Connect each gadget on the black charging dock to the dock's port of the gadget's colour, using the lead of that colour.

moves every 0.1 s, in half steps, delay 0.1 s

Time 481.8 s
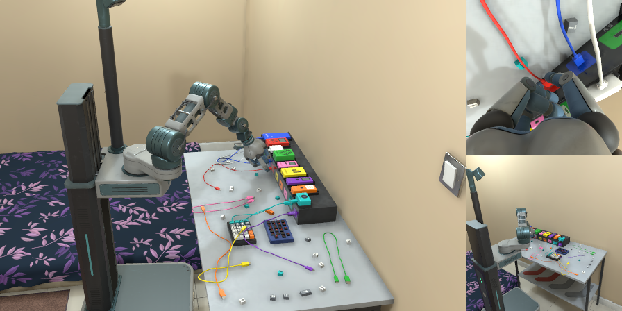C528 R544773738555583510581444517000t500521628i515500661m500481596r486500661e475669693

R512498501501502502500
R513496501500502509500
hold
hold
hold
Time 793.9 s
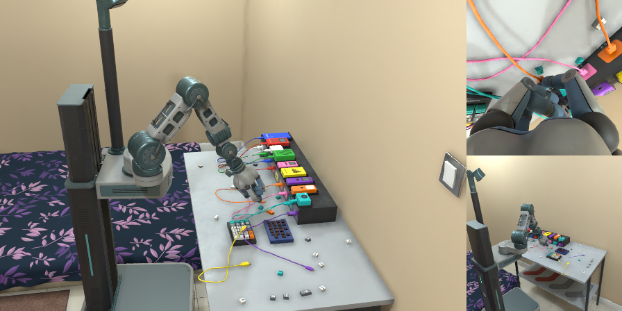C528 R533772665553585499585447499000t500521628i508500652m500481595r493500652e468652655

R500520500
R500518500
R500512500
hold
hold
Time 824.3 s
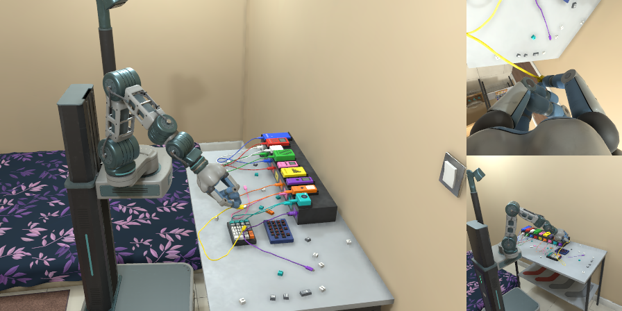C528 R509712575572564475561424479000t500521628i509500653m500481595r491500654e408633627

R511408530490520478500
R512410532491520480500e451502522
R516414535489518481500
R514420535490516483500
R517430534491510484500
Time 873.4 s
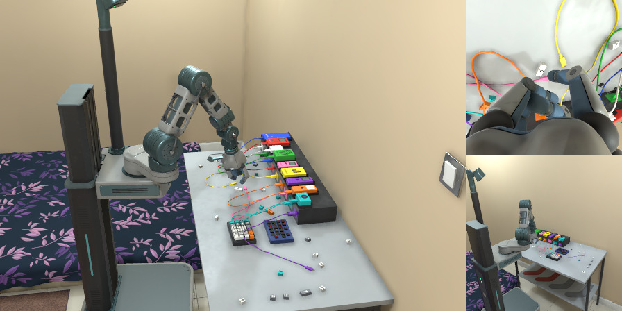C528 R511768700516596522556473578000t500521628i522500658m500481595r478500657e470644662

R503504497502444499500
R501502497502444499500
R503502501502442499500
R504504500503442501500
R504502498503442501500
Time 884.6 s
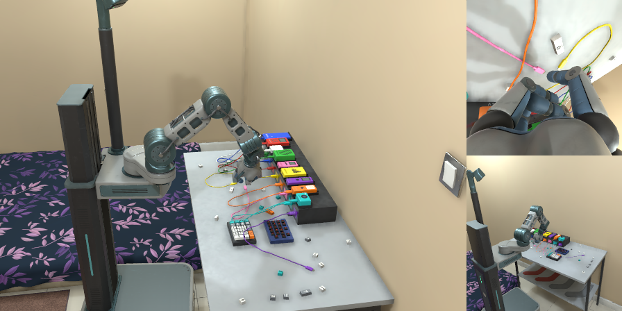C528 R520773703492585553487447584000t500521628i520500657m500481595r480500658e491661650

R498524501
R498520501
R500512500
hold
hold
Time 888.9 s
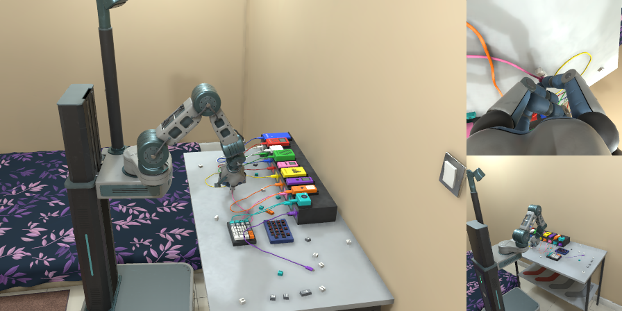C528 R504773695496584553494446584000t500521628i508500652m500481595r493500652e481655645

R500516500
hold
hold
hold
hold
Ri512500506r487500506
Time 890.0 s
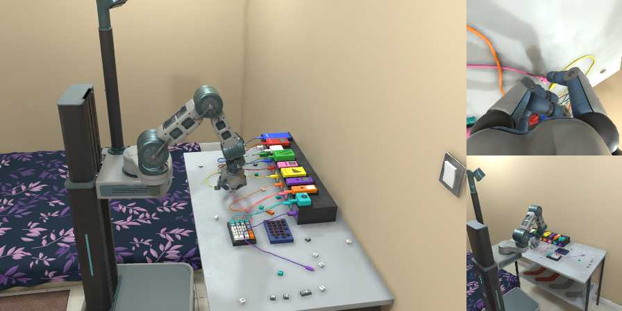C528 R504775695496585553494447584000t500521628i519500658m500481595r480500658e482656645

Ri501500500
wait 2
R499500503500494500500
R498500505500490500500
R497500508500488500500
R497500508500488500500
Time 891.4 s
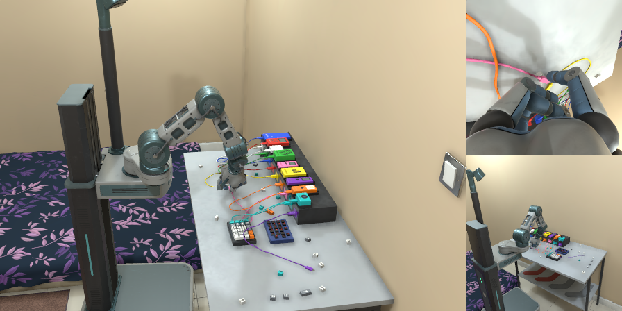C528 R503775697491584553487447583000t500521628i520500658m500481595r480500658e483657646

hold
Ri483500492r515500494
Ri481500491r519500491
Ri482500490r518500490
Ri483500489r517500489
Ri483500488r517500488
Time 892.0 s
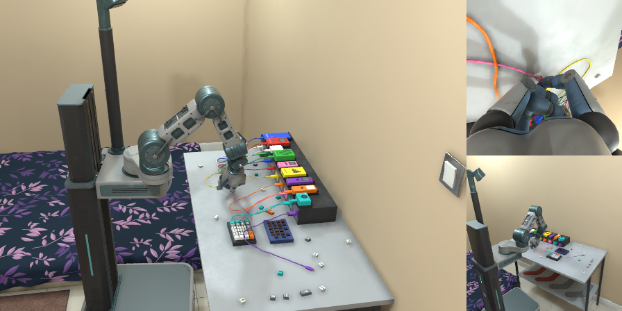C528 R503776697491585553487447583000t500521628i507500652m500481595r492500653e483657646

hold
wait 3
R500488496
R501478488
R506480475499502498500
R508488464498506501500
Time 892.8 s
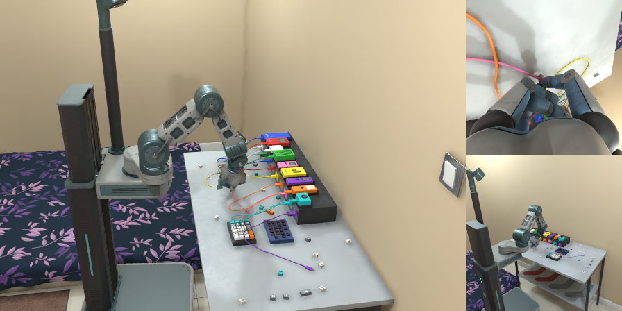C528 R503773695492585553487447583000t500521628i507500652m500481595r492500653e481655644

R509494465500506500500
R506498473500504500500
R502500486
hold
hold
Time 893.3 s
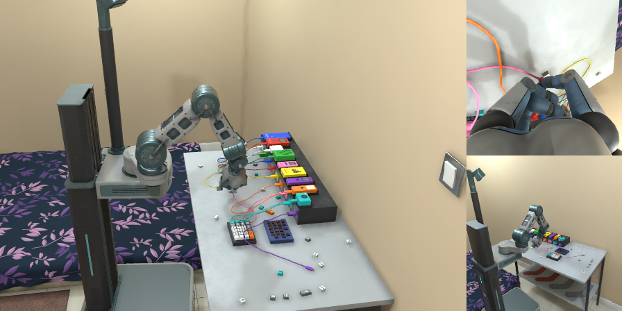C528 R505772688493585553490447584000t500521628i507500652m500481595r492500653e480654640

hold
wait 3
R498490514500504500500
R493484529500506500500
R492492532499506498500
R496506526
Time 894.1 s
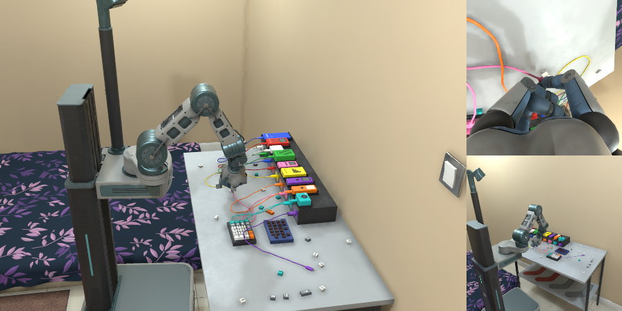C528 R504770692495585553492447585000t500521628i507500652m500481595r492500653e478652643

R498518514500502500500
R500522504e508520503
R500522500e504516500
R499518498
R500512500
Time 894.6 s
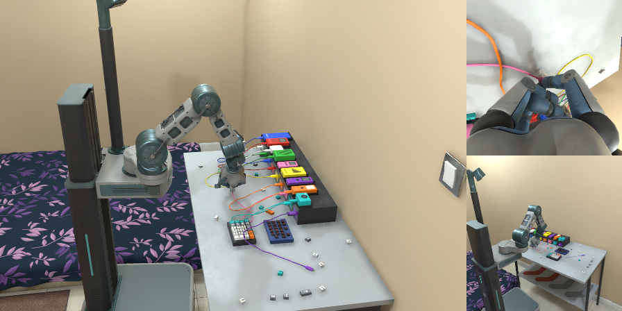C528 R504775694496585552493447585000t500521628i507500652m500481595r492500653e481656645

hold
hold
hold
Ri505500501r497500499
Ri508500500r492500500
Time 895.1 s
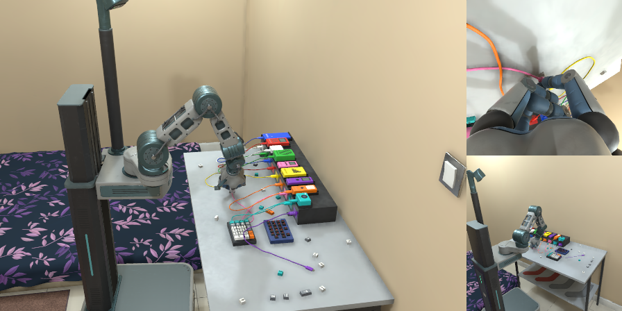C528 R504775695496585552493447585000t500521628i507500652m500481595r492500652e481656645

hold
Ri513500504r488500504
Ri509500505r493500505
Ri506500505
hold
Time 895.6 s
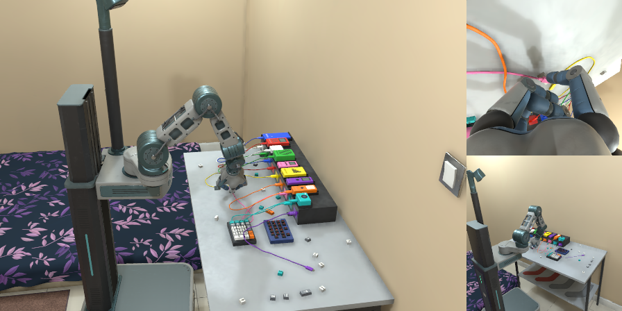C528 R504775694496585552493447585000t500521628i521500657m500481595r480500657e481656645

Ri500500501
hold
Ri499500500
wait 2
R502502499500490500500
R503506497500478500500
R505508496501474502500
R504506498502478499500
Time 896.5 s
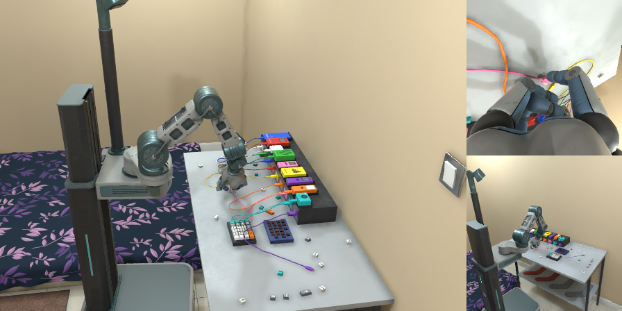C528 R504776694491585552484447584000t500521628i520500657m500481595r480500657e484659645

R502502499500486500500
hold
R500500500500500500500
hold
hold
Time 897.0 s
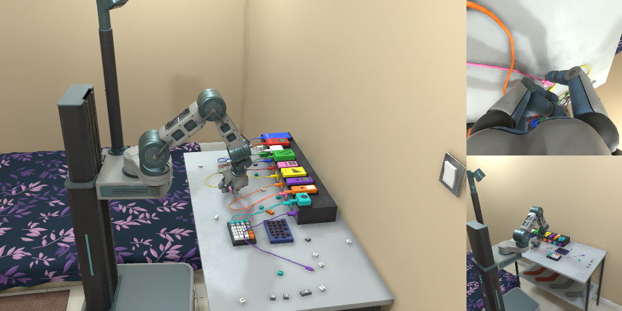C528 R504777694486585551478447582000t500521628i520500657m500481595r480500657e485660645

Ri492500500r508500500
hold
Ri492500500r508500500
Ri494500500r506500500
Ri492500500r509500500
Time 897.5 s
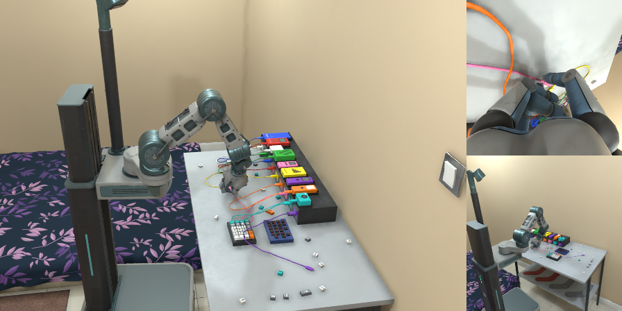C528 R504777694486585551478447582000t500521628i514500658m500481595r486500658e485659645

Ri491500499
Ri490500498r509500499
Ri487500495r514500495
Ri485500492r516500492
Ri488500494r512500494
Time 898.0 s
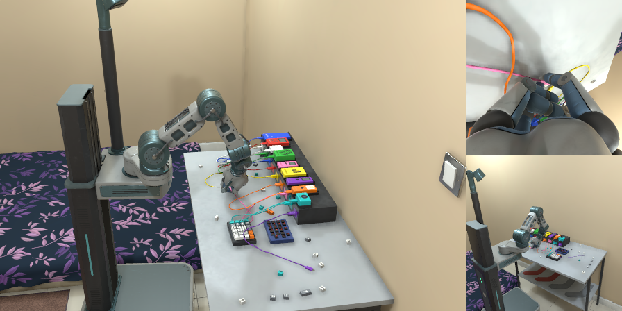C528 R504776694486585551478447582000t500521628i512500660m500481595r487500661e485659644

hold
hold
hold
hold
hold
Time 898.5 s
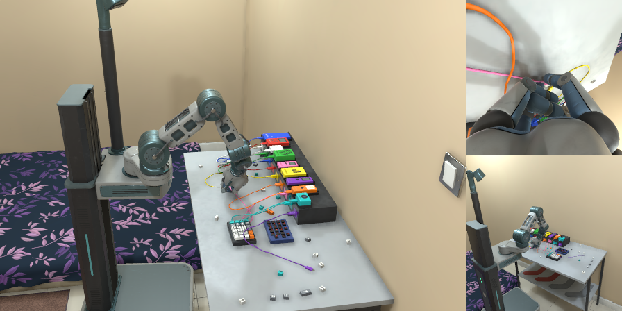C528 R504776694486585551478447582000t500521628i511500660m500481595r487500661e485659645

hold
hold
hold
R499498498500508500500
R498496495500516500500
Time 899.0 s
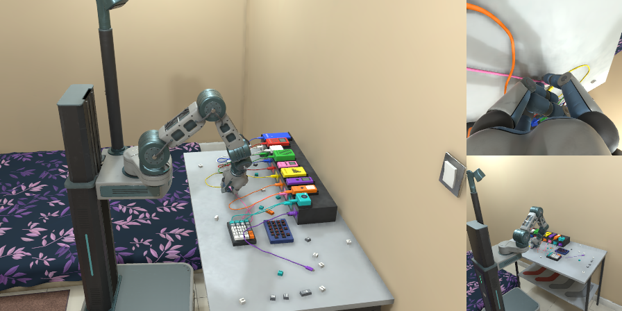C528 R504776694487585552479447582000t500521628i511500660m500481595r487500661e484659644

R498496490500524500500
R496498491500530500500
R496498491500534500500
R496500491500532500500
R497504493500522500500
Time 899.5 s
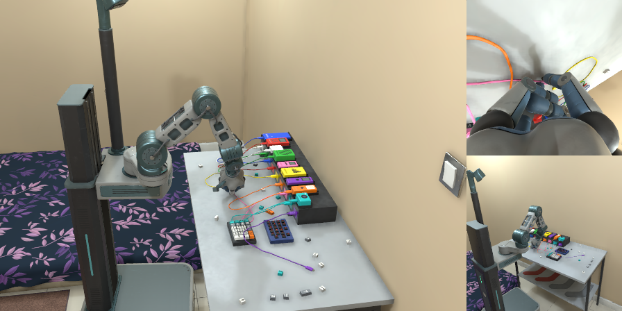C528 R504776691502585553502447585000t500521628i511500660m500481595r487500661e480656643

R500506496500512500500
R501504497500506500500
hold
hold
hold
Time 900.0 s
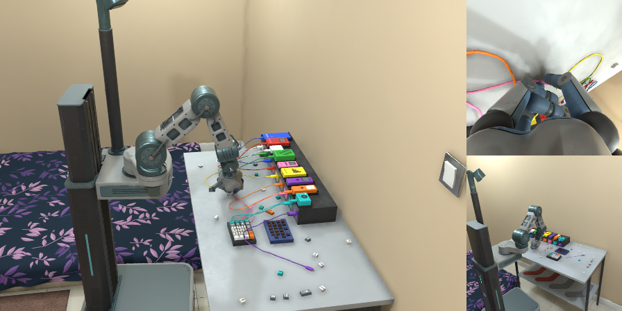C528 R504777691505585553507447584000t500521628i511500660m500481595r487500661e479656642

Ri509500501r491500501
hold
Ri509500500r491500500
Ri509500500r492500500
Ri505500499r496500499
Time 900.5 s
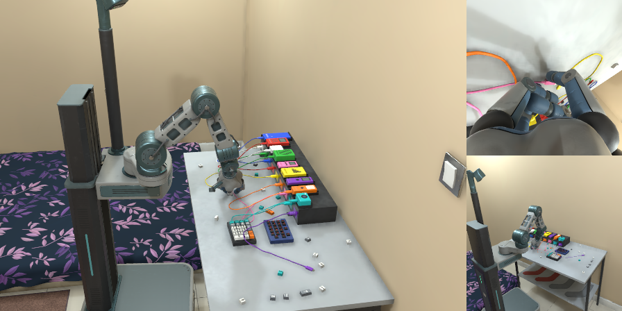C528 R504777691505585553507447584000t500521628i520500660m500481595r478500661e479656643

Ri502500498r499500498
Rr501500498
Rr501500497
Ri500500499r501500498
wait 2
R501502502503488501500
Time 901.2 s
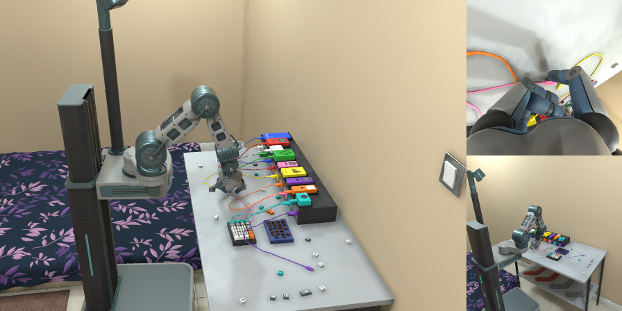C528 R504777691505585553507447584000t500521628i522500658m500481595r478500658e479656643

R503502503506474499500
R506504504509468500500
R506502504509468500500
R504502505507468501500
R504504505507468501500
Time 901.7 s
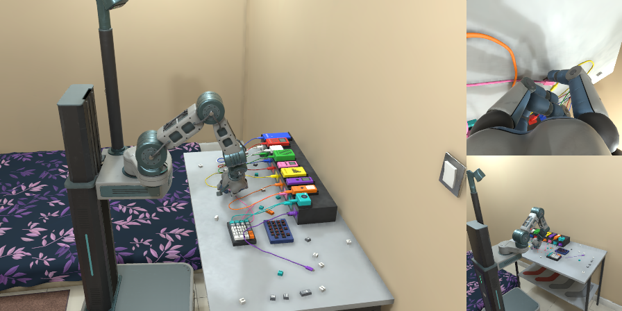C528 R505777692489581558485441580000t500521628i522500658m500481595r478500658e485661640

R507504506508468503500
R507502506508468503500
R505502506508470503500
R504502505505472502500
R503502503503482501500
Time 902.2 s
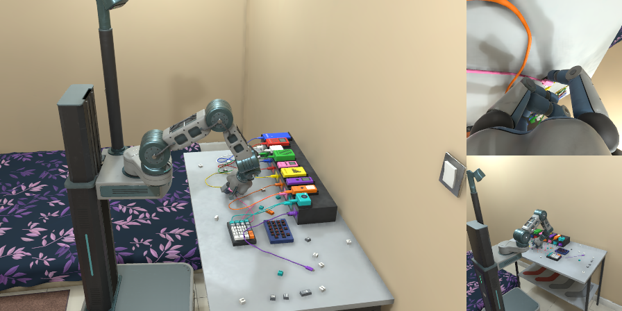C528 R506778693471577557465436568000t500521628i522500658m500481595r478500658e493669641

hold
hold
hold
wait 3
R497500499
R496500500
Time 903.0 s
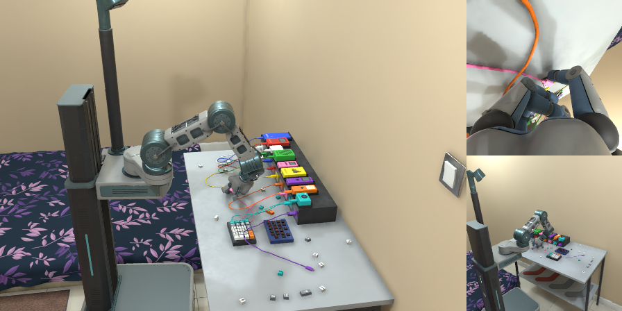C528 R505778693469577557463436567000t500521628i522500658m500481595r478500658e494669641

hold
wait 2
Ri492500500r508500500
hold
Ri492500500r508500500
Ri492500500r508500500
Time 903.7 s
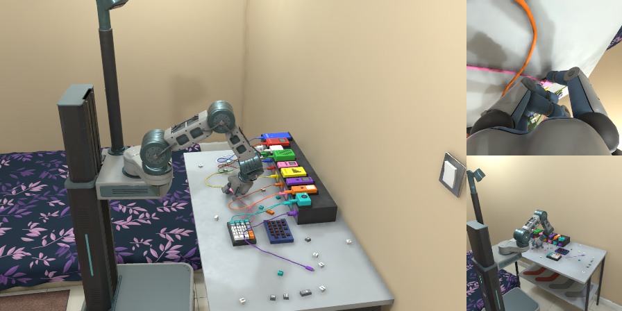C528 R505778693469577557463436567000t500521628i516500658m500481595r484500658e494669641

Ri493500500
Ri491500499r509500499
Ri489500497r512500497
Ri485500494r514500495
Ri482500491r518500491
